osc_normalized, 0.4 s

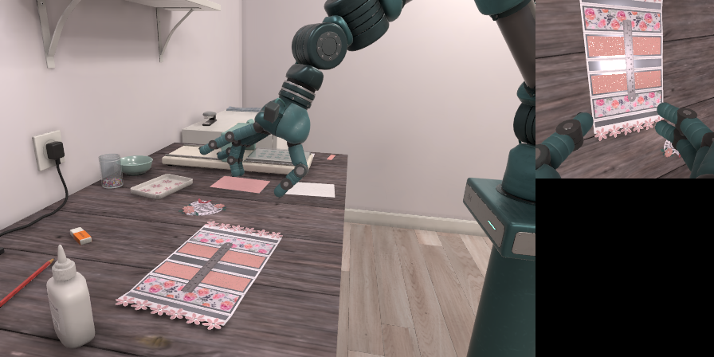R 637 373 152, 36 21 -91, 93 -15 33, 66, tips 0 -43 140, 35 103 129, 12 41 143, -12 41 143, -35 95 136. Camera 491 994 370, 19 -93 -32, -98 -21 2

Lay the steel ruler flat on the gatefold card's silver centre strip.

done
